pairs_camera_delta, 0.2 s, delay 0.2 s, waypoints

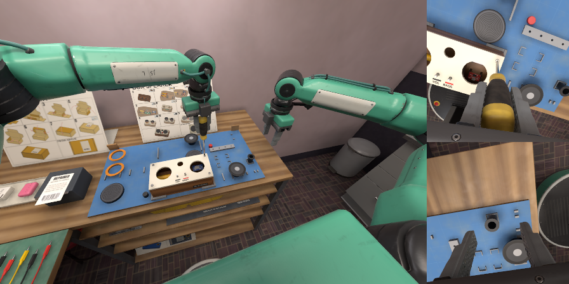R 222 -20 588, 0 72 70, 24 68 -70, 55. L -39 -52 541, 0 71 70, 92 -28 28, 29. Base. Camera 575, 0 -72 -70

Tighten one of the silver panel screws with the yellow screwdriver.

R: position x=+1 y=+0 z=+0 rotation rx=+0.2 ry=-0.2 rz=+0.1 | L: position x=-1 y=+5 z=+3 rotation rx=+0.0 ry=+35.8 rz=+34.6 grip=-28 | base forward=+0 left=+0 turn_left=+0.0
